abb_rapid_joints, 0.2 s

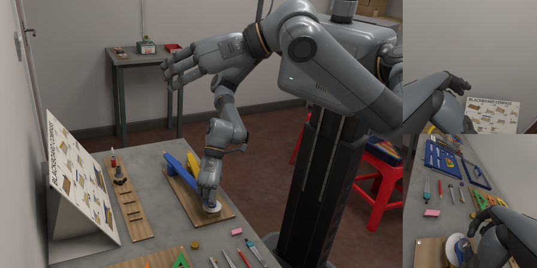R joints 5 39 -49 117 11 -55 27, 445 -79 68, 1 -1 -100, 83 55 0, 11, tips 17 26 107, 25 64 109, 6 44 65, -13 42 58. L joints 63 46 -24 86 -97 67 -129, 612 1 558, -10 -76 -64, -99 12 2, 96, tips 17 13 122, 29 -106 124, 6 -107 125, -18 -107 121. Torso joints 753. Camera 1057 527 791, -59 -64 -49, -76 65 6
T_ROB_R: MoveAbsJ [4.7,39.3,-49.3,117.2,11.4,-54.9,27.3], vmax, fine, tool0;
T_ROB_R: g_MoveTo 10.8;
T_ROB_R: Set_thumb [16.9,26.3,107.4];
T_ROB_R: Set_index [25.5,63.6,108.9];
T_ROB_R: Set_middle [5.6,43.6,65.4];
T_ROB_R: Set_ring [-13.4,41.8,58.1];
T_ROB_L: MoveAbsJ [62.5,45.6,-23.7,86.0,-96.8,67.3,-128.7], vmax, fine, tool0;
T_ROB_L: g_MoveTo 96.0;
T_ROB_L: Set_thumb [16.8,12.6,122.0];
T_ROB_L: Set_index [29.1,-105.9,123.5];
T_ROB_L: Set_middle [5.6,-106.9,124.6];
T_ROB_L: Set_ring [-18.0,-107.0,121.0];
Set_torso [753.4];

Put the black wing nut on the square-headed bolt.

T_ROB_R: MoveAbsJ [5.1,39.9,-48.7,119.2,12.3,-56.8,27.3], vmax, fine, tool0;
T_ROB_R: g_MoveTo 16.3;
T_ROB_R: Set_thumb [16.9,22.5,107.4];
T_ROB_R: Set_index [25.3,69.2,108.9];
T_ROB_R: Set_middle [5.6,43.6,71.4];
T_ROB_R: Set_ring [-13.4,40.8,63.0];
